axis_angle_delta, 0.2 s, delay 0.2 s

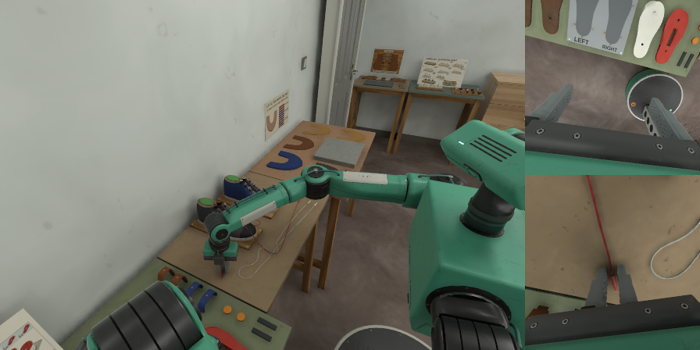R 709 94 14, 0 1 -100, -93 -36 0, 16. L 456 533 367, 0 0 -100, 0 -100 0, 110. Base. Camera 314 599 817, 35 -76 -54, -91 -41 -2

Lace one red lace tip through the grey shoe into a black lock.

right position: 0.1 -0.1 -0.1; rotation: -0.05 1.00 -0.03 0.1
left position: 0.0 0.0 0.0; rotation: 0.57 -0.81 0.14 0.1
base: 0.0 0.0 0.0
